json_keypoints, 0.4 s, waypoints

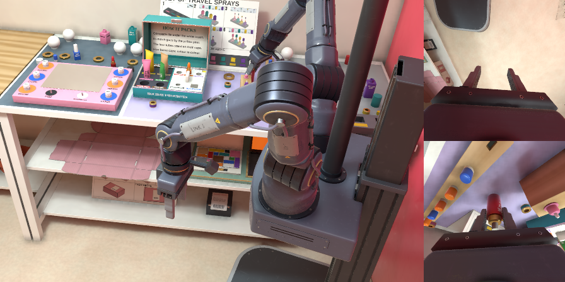R 378 -595 833, 38 -14 -91, 34 94 0, 34. L 310 311 927, 0 0 -100, 0 100 0, 60. Base. Camera -24 1056 1749, 25 -75 -61, -94 -35 5
{"right": {"points": [332.4, -578.1, 943.1, 368.7, -620.7, 833.6, 387.2, -570.0, 833.3]}, "left": {"points": [310.2, 310.8, 1047.1, 309.9, 350.9, 927.1, 310.3, 270.8, 927.1]}, "base": [0.0, 0.0, 0.000]}

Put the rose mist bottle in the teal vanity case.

{"right": {"points": [331.5, -578.7, 945.4, 369.8, -617.3, 835.9, 385.9, -573.2, 836.1]}, "left": {"points": [310.0, 310.8, 1047.2, 309.8, 350.8, 927.2, 310.1, 270.6, 927.2]}}
